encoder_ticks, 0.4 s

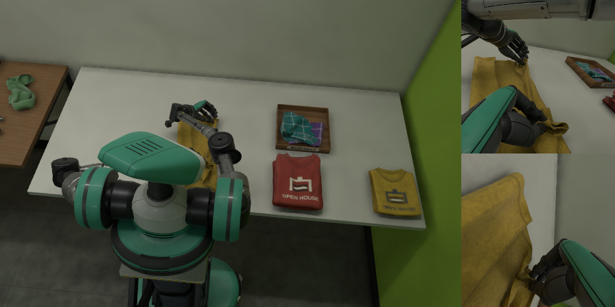R joints 85 -7 -102 40 33 -83 39, 660 -77 835, -1 -76 -65, 100 4 -7, 0, tips 14 33 124, 21 48 125, 3 48 126, -13 47 122, -28 49 109. L joints 56 45 -84 126 5 -43 122, 402 -72 851, 0 -79 -62, -100 -2 2, 0, tips 13 -41 123, 21 -52 126, 4 -54 124, -13 -47 122, -28 -49 109. Torso joints 230. Base. Camera -513 -232 2262, 57 3 -82, 9 -100 2
3015,1970,882,2502,2426,1104,2497,0,14,33,124,21,48,125,3,48,126,-13,47,122,-28,49,109,2680,2561,1087,3484,2106,1559,3439,0,13,-41,123,21,-52,126,4,-54,124,-13,-47,122,-28,-49,109,230,0,0,2048

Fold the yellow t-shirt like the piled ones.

3015,1970,882,2502,2426,1105,2497,36,15,19,124,21,72,126,4,74,126,-13,72,123,-29,73,110,2680,2561,1087,3484,2106,1559,3439,34,15,-19,124,21,-73,126,4,-73,125,-13,-71,122,-28,-74,110,230,0,0,2048
